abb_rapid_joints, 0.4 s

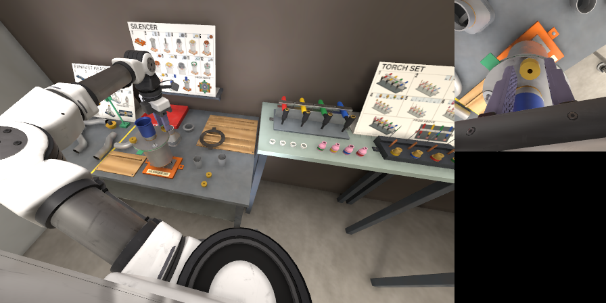R joints -83 113 95 84 66 88 -153, 675 359 217, 0 0 -100, -46 -89 0, 35. Torso joints 561. Base. Head 11 49. Camera 247 15 611, 65 13 -75, 20 -98 0
MoveAbsJ [-82.9,113.3,95.1,84.2,66.2,87.8,-152.7], vmax, fine, tool0;
g_MoveTo 35.3;
Set_torso [561.5];
Set_base [0.0,0.0,0.0];
Set_head [11.4,48.6];

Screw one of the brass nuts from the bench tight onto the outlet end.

MoveAbsJ [-83.2,113.9,96.8,84.8,65.5,86.2,-165.7], vmax, fine, tool0;
g_MoveTo 0.3;
Set_torso [560.1];
Set_head [11.3,48.6];
